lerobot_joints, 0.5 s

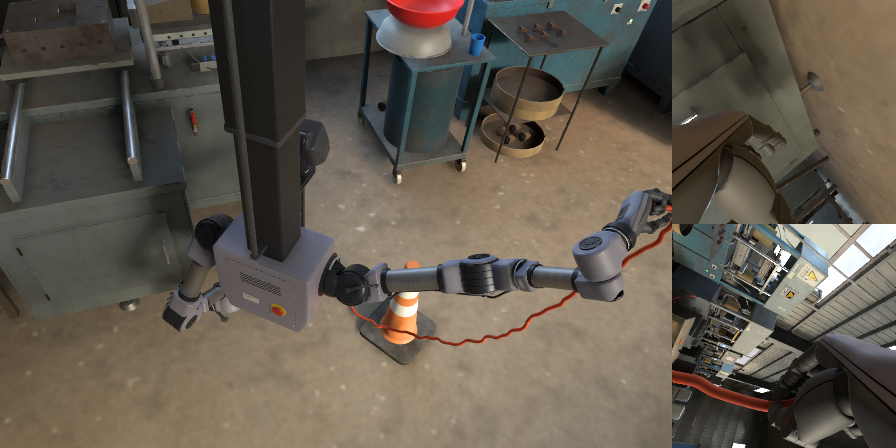R joints 145 63 41 -157 81 56, 212 -847 1250, 44 -90 -1, 85 42 33, 5, tips 20 42 121, 22 62 126, 5 61 126, -11 37 59, -27 36 55. L joints -30 16 92 126 100 -151, 32 486 257, -82 55 -15, -57 -80 19, 96, tips 15 12 123, 26 -105 124, 5 -106 125, -16 -106 122, -40 -102 103. Torso joints 23. Base. Camera -795 -486 2003, 64 25 -72, 41 -91 4
{"right_j1.pos": 145.0, "right_j2.pos": 63.5, "right_j3.pos": 40.7, "right_j4.pos": -157.5, "right_j5.pos": 81.4, "right_j6.pos": 55.9, "right_grip.pos": 5, "right_thumb_x.pos": 19.7, "right_thumb_y.pos": 42.2, "right_thumb_z.pos": 121.2, "right_index_x.pos": 21.8, "right_index_y.pos": 62.4, "right_index_z.pos": 125.7, "right_middle_x.pos": 5.0, "right_middle_y.pos": 61.4, "right_middle_z.pos": 125.5, "right_ring_x.pos": -11.2, "right_ring_y.pos": 37.2, "right_ring_z.pos": 58.9, "right_little_x.pos": -26.9, "right_little_y.pos": 36.5, "right_little_z.pos": 54.7, "left_j1.pos": -29.9, "left_j2.pos": 15.6, "left_j3.pos": 91.9, "left_j4.pos": 126.4, "left_j5.pos": 99.8, "left_j6.pos": -151.4, "left_grip.pos": 100, "left_thumb_x.pos": 15.0, "left_thumb_y.pos": 12.0, "left_thumb_z.pos": 123.1, "left_index_x.pos": 25.9, "left_index_y.pos": -105.4, "left_index_z.pos": 124.4, "left_middle_x.pos": 5.0, "left_middle_y.pos": -106.2, "left_middle_z.pos": 125.3, "left_ring_x.pos": -16.1, "left_ring_y.pos": -106.3, "left_ring_z.pos": 121.7, "left_little_x.pos": -39.7, "left_little_y.pos": -102.0, "left_little_z.pos": 103.2, "t1.pos": 23.2, "forward.pos": 0.0, "left.pos": 0.0, "turn_left.pos": 0.0}

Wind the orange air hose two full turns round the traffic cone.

{"right_j1.pos": 138.1, "right_j2.pos": 56.0, "right_j3.pos": 31.0, "right_j4.pos": -155.8, "right_j5.pos": 53.7, "right_j6.pos": 54.9, "right_grip.pos": 0, "right_thumb_x.pos": 20.8, "right_thumb_y.pos": 49.4, "right_thumb_z.pos": 119.1, "right_index_x.pos": 21.2, "right_index_y.pos": 59.5, "right_index_z.pos": 125.0, "right_middle_x.pos": 5.0, "right_middle_y.pos": 50.3, "right_middle_z.pos": 119.7, "right_ring_x.pos": -10.9, "right_ring_y.pos": 37.1, "right_ring_z.pos": 59.5, "right_little_x.pos": -26.5, "right_little_y.pos": 36.6, "right_little_z.pos": 54.7, "left_j1.pos": -30.0, "left_j2.pos": 15.5, "left_j3.pos": 92.0, "left_j4.pos": 126.3, "left_j5.pos": 99.8, "left_j6.pos": -151.4, "left_grip.pos": 100, "left_thumb_x.pos": 15.0, "left_thumb_y.pos": 11.9, "left_thumb_z.pos": 123.1, "left_index_x.pos": 25.9, "left_index_y.pos": -105.4, "left_index_z.pos": 124.4, "left_middle_x.pos": 5.0, "left_middle_y.pos": -106.2, "left_middle_z.pos": 125.3, "left_ring_x.pos": -16.1, "left_ring_y.pos": -106.3, "left_ring_z.pos": 121.7, "left_little_x.pos": -39.7, "left_little_y.pos": -102.0, "left_little_z.pos": 103.2, "t1.pos": 23.2, "forward.pos": 0.2, "left.pos": 0.1, "turn_left.pos": 0.0}
